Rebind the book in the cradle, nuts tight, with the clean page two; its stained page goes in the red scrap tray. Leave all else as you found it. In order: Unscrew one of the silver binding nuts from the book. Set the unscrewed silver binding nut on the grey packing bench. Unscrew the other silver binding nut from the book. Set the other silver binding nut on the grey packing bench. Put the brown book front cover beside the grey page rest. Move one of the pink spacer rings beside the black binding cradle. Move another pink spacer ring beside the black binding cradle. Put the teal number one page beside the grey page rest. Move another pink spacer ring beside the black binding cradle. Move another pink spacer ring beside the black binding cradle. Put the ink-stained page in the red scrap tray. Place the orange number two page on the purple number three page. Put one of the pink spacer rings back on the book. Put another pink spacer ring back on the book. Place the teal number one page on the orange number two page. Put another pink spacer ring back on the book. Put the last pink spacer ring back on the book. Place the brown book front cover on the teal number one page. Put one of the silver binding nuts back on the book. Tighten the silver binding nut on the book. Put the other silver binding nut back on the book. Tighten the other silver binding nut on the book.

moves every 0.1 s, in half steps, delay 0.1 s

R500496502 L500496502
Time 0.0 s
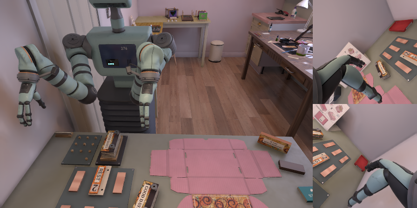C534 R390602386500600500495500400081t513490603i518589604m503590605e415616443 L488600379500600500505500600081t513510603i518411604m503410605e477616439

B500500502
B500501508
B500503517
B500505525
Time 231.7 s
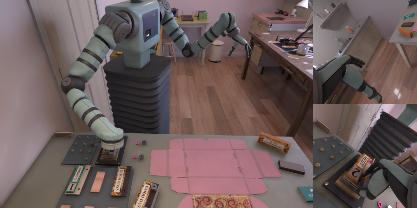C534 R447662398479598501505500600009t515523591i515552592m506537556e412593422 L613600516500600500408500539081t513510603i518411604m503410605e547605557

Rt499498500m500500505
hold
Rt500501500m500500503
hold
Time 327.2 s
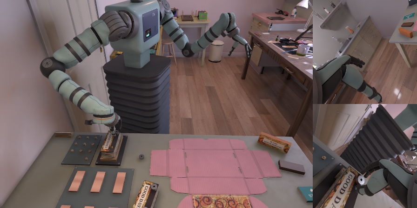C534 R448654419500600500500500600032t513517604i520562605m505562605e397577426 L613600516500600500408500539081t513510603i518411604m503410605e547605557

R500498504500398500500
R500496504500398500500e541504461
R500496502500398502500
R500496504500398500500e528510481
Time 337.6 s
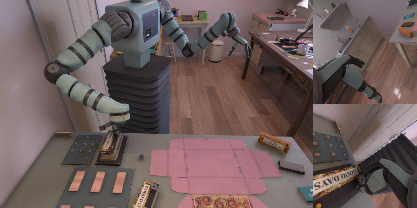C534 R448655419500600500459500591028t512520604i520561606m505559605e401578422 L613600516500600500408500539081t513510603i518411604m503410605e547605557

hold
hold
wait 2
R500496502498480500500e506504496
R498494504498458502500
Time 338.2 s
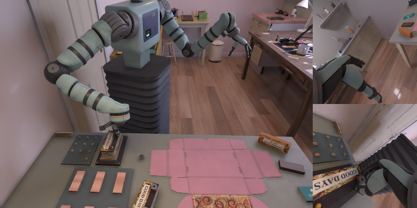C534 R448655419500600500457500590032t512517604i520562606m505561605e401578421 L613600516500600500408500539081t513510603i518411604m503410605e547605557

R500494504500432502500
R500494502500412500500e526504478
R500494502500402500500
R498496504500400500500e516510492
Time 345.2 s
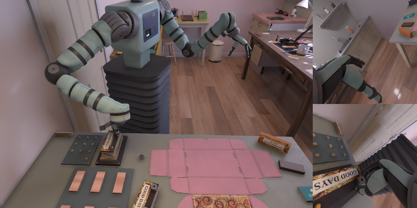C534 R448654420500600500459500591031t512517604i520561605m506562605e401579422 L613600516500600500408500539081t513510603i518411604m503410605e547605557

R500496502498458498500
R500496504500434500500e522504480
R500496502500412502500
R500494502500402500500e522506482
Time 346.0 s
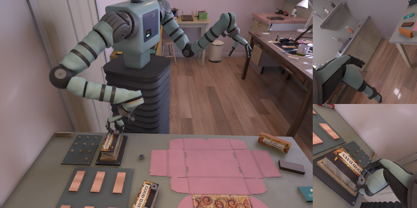C534 R448654420501600500400501491031t512517604i520561605m506561605e406581419 L613600516500600500408500539081t513510603i518411604m503410605e548605557

R498496502500448502500t501508499i500496499m500497499
R500500502498474500500t500504500i500496500m500496500
R500502502t500504500i500495500m500496500
R498502504500500500500m500496501
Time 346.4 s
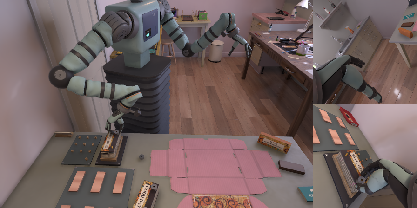C534 R448654420500600499406500467022t513523604i520557605m506557605e404582421 L613600516500600500408500539081t513510603i518411604m503410605e547605557

R498498502500504500500t500503500i500495500m500495500
R500496502500520500500t500498500i500495500m500495500e504504500
R500498502500540500500t500501500i500499500m500499500
R500498502500566500500t501507498i499498499m500498499
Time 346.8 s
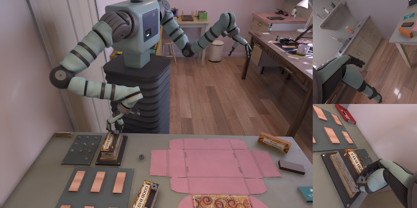C534 R448655420500600500402500482019t513522604i520553606m506554606e405583421 L613600516500600500408500539081t513510603i518411604m503410605e547605557

R500496502500588500500t501514496i499497498m499497498
R500496500500598500500t502516495i499494497m499495497e500490492
R502496500500600498500i499493498m499495498
R500496502500600498500t505514496i498492498m500493497e480494514
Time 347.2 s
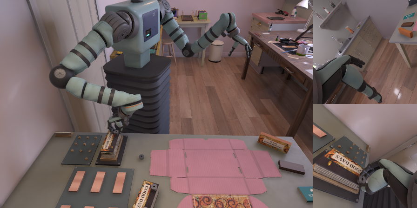C534 R448655420500600500413500550015t509526603i521553605m505554605e406581418 L613600516500600500408500539081t513510603i518411604m503410605e547605557

R498496502500596500500t507513497i498492498
R498496502500578500500m500494498
R498496502500552500500t506507498i499494498m500497499e480502522
R500498502500526500500t502503499i499498499m500499499
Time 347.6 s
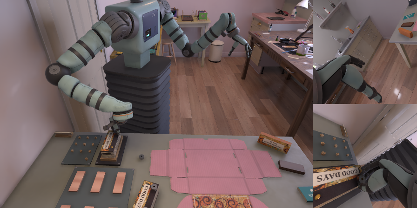C534 R448654420500600500455500589014t509526604i521554605m505552604e401580422 L613600516500600500408500539081t513510603i518411604m503410605e547605557

R500498502500508500500t500500499i500500499m500502500
R498498500t500499500i500501500m500503500
Rt500498500i500501500m500503500
Rt500497500i500502500m500503500
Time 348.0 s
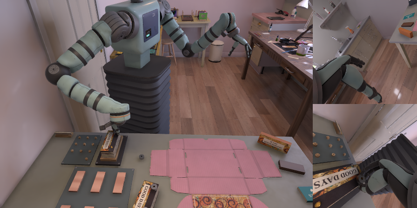C534 R448655419500600500459500591018t508525603i521557605m505554604e401580423 L613600516500600500408500539081t513510603i518411604m503410605e547605557

Rt501494501i500505500m500506501
Rt503494501m500506501
Rt503495501i499504500
Rt503496500
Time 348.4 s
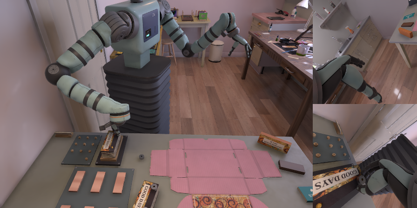C534 R448655419500600500459500591029t511519604i521561605m505560605e401580423 L613600516500600500408500539081t513510603i518411604m503410605e548605557

Rt502498500
Rm500501500
hold
hold
R500480502t500498500i500501500m500502500
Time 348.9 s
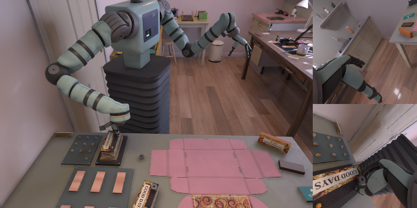C534 R448655419500600500459500591032t512517604i520562605m505562605e401580423 L613600516500600500408500539081t513510603i518411604m503410605e548605557

R506466498500504498500
R530472481500512500500
R559484457500520500500
R575492443500530500500
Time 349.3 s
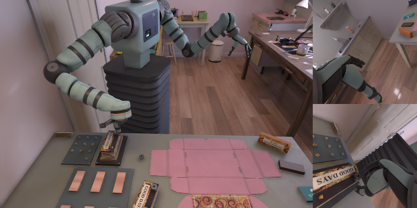C534 R455650414500600500466500594035t512516604i520563605m505563605e405577417 L613600516500600500408500539081t513510603i518411604m503410605e547605557

R583496439500536500500e559524467
R583508439500536500500
R577522445498536498500
R561544457498530498500
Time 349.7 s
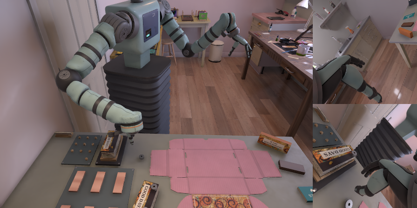C534 R473652400500600500493500600035t512516604i520563605m505563605e419584411 L613600516500600500408500539081t513510603i518411604m503410605e547605557

R543562471498522498500
R522556486498512500500
R506540498498506500500
R500522502
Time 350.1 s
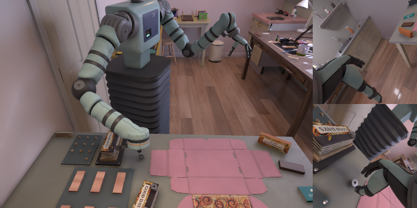C534 R479664396500600501504499600035t512516604i520563605m505563605e428593412 L613600516500600500408500539081t513510603i518411604m503410605e547605557

hold
R498498504498500500500
hold
R498498502
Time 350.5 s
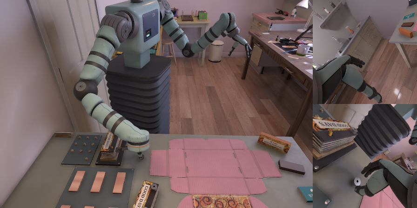C534 R479665396500600500505500600035t512516604i520563605m505563605e428593413 L613600516500600500408500539081t513510603i518411604m503410605e547605557

R498510502
R498520502
R498520502
R498516502t501502500i500498500m500498500
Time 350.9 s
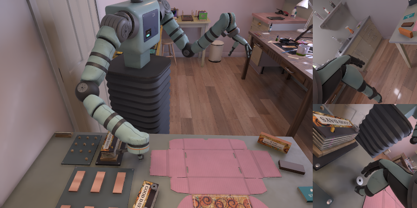C534 R479669396500600500505500600035t512516604i520563605m505563605e430595414 L613600516500600500408500539081t513510603i518411604m503410605e547605557

R500508502t501508500i500492500m500492500
R500502502t500511500i500489500m500488500
Rt500504500i500496500m500496500
Rt500504499i500498499m500499499
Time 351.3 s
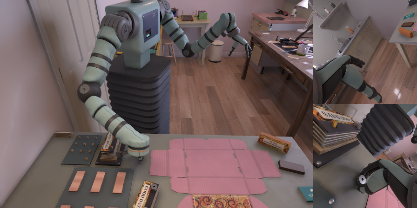C534 R479671396500600500505500600019t513523604i520555605m505554605e430596414 L613600516500600500408500539081t513510603i518411604m503410605e547605557

R498490502t501508498i499497499m500498499
R498484502t501510498i499495499m500495499
R500476502
R500470504i500494499m500496499
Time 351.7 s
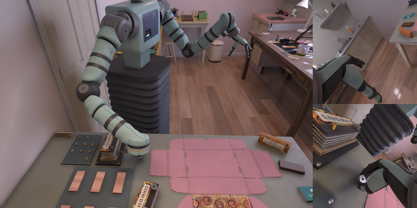C534 R479668396500600500505500600016t513526604i520555605m505554605e429595413 L613600516500600500408500539081t513510603i518411604m503410605e547605557

R498478504t501508498
Rt501509498i499494499
Ri499494498m500496498
hold
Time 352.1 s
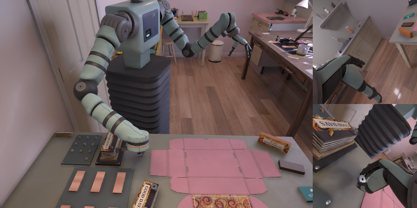C534 R478666396500600500505500600016t513526604i520555605m505554605e428593413 L613600516500600500408500539081t513510603i518411604m503410605e547605557

R500494502
R500482502
R496466502500496500500
R488444502500474500500
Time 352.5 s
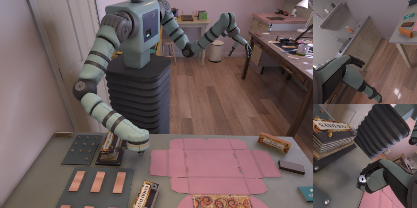C534 R478662396500600500504500600016t513525604i520554605m505553604e427591412 L613600516500600500408500539081t513510603i518411604m503410605e547605557

R478428504500450500500
R462436505500428500500e488454478
R448452505500414500500e486460484
R442468505502408502500e484466490
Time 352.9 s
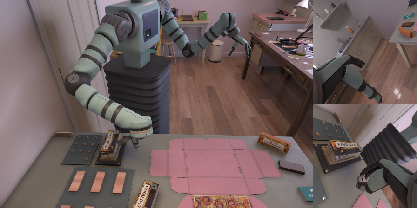C534 R471650396501600499455501589016t513525604i520554605m505553604e423581407 L613600516500600500408500539081t513510603i518411604m503410605e547605557

R440482505502408502500e480478500
R440490505500406500500e470490511
R440494505500406500500
R436498505500412502500e452488523
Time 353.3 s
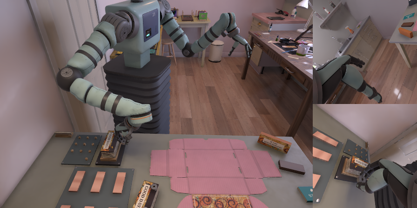C534 R458648397501600500408501538016t513525604i520554605m505553604e416578409 L613600516500600500408500539081t513510603i518411604m503410605e547605557

R438500505498418502500
R452508505498440502500
R468514505500466502500
R486514504500484500500
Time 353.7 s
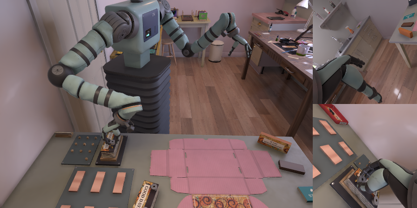C534 R447650398500600500400500493016t513525604i520554605m505553604e406579417 L613600516500600500408500539081t513510603i518411604m503410605e547605557

R496510502
hold
hold
hold
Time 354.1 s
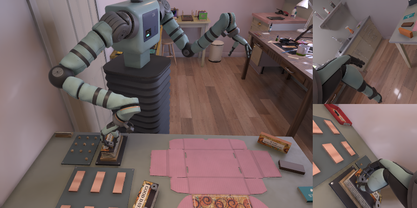C534 R447651398500600500400500491016t513525604i520554605m505553604e406581419 L613600516500600500408500539081t513510603i518411604m503410605e547605557

Rt501510497m500497500
R500498502
R500498502
R500498502
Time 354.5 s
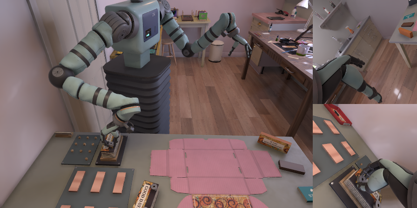C534 R447651398500600500400500491016t513526604i520554605m505553605e406581419 L613600516500600500408500539081t513510603i518411604m503410605e547605557

R500500502
R500502502
R498504502
R498504502
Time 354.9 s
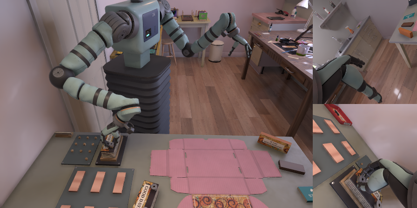C534 R447653398500600500400500491016t513526604i520554605m505553605e406582419 L613600516500600500408500539081t513510603i518411604m503410605e547605557

R498504502
R500504504
hold
R498498502
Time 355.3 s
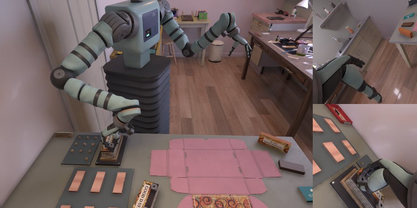C534 R447654398500600500400500491015t513526604i520554605m505553605e406583420 L613600516500600500408500539081t513510603i518411604m503410605e547605557

hold
hold
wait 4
R498496502500518500500t502512497i499493499m500495498e504502496
R498498502500542500500t502512496i499493498
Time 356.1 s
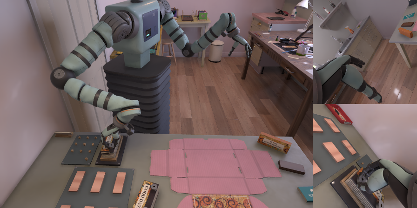C534 R447654398500600500400500497015t512526604i520554605m505553605e406583420 L613600516500600500408500539081t513510603i518411604m503410605e547605557

R500498502500570500500
R500498502500590500500t502513496
R498498502500600500500e508486486
R498498502500602500500
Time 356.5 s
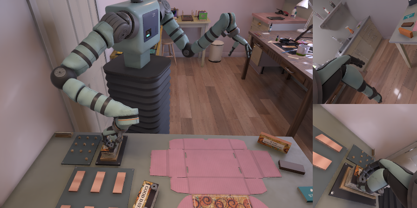C534 R447654398500600500417500556015t512525604i520553605m506553605e409580415 L613600516500600500408500539081t513510603i518411604m503410605e547605557

R498498502500602500500e492498506
R498498502500602500500
R498498502500602498500
R498498502500602498500
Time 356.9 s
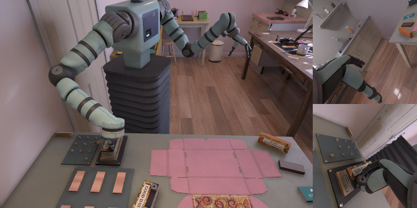C534 R447654397500600500480500598015t512525604i520554605m506553605e406579417 L613600516500600500408500539081t513510603i518411604m503410605e547605557

R498498502500602500500e461510543
R498498502498602500500
R498498502498602500500
R496498502500602500500
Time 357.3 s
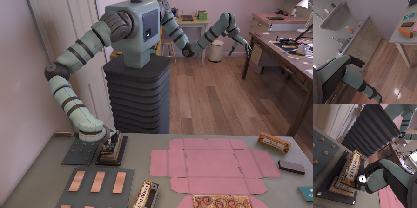C534 R447654397500600500555500584015t512526604i520554605m506553605e397580428 L613600516500600500408500539081t513510603i518411604m503410605e547605557

R498498504500602500500
R498498504498602500500
R498498504498602498500
R498498504498598498500e472512588
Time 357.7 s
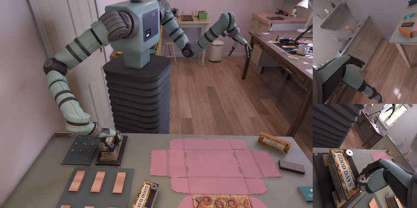C534 R447654397500600501598500521015t512526604i520554605m506553605e388582445 L613600516500600500408500539081t513510603i518411604m503410605e547605557

R498498504498578500500
R498498502498552500500t503510497i499495499m500496498
R500498502498526500500t501503499i500498499m500498499
R500498502498508500500t500499500i500501500m500501500
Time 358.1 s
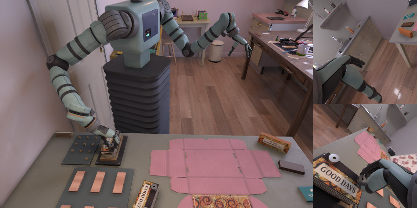C534 R447654397500600500598500478016t512526604i521554605m506553605e386583455 L613600516500600500408500539081t513510603i518411604m503410605e547605557

R500498502t499498500m500501500
R500498502500500500500t500498500i500502500m500502500
Rt500498500i500502500m500502500
Rt500494500i500506500m500507500
hold
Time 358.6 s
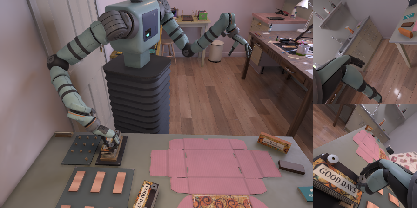C534 R446654397500600500597500478021t512523604i521557605m506556605e386583456 L613600516500600500408500539081t513510603i518411604m503410605e547605557

Ri499504500
Rt501497500
hold
hold
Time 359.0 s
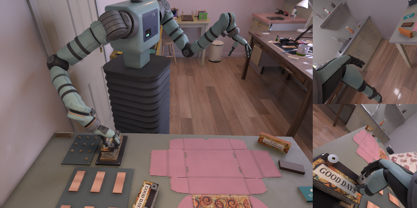C534 R446654397500600500597500478032t513517604i520562605m506562605e386583456 L613600516500600500408500539081t513510603i518411604m503410605e547605557

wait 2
R502494504500480500500
R502494504500454500500
R502494502500426502500
R502496500500402502500e527496420
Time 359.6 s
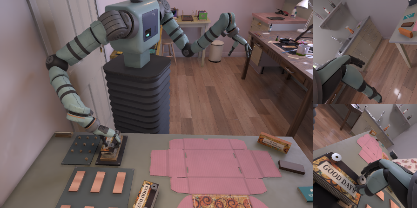C534 R447654398500600500600500502032t513517604i520562605m506562605e387582448 L613600516500600500408500539081t513510603i518411604m503410605e547605557

R502494500500392500500
R502494500500390500500
R502494500500390500500
R502492502502390500500
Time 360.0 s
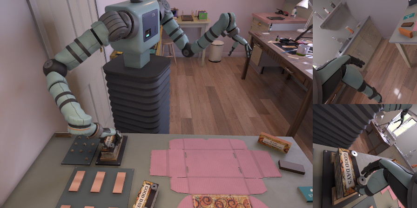C534 R447654398500600499568500573032t513517604i520562605m506562605e395580430 L613600516500600500408500539081t513510603i518411604m503410605e547605557

R500494502500390502500
R500496502500392502500
R500496502500392502500
R500496502500390502500e537500469
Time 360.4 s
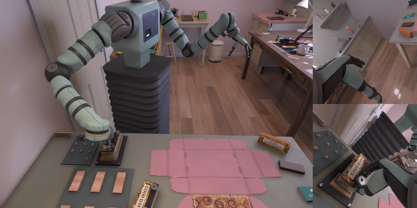C534 R447653398501600500492500600032t513517604i520562605m506562605e405578417 L613600516500600500408500539081t513510603i518411604m503410605e547605557

R500496502500390500500
R500496504500392500500
R500496504498392500500e508510500
R500496504498392500500
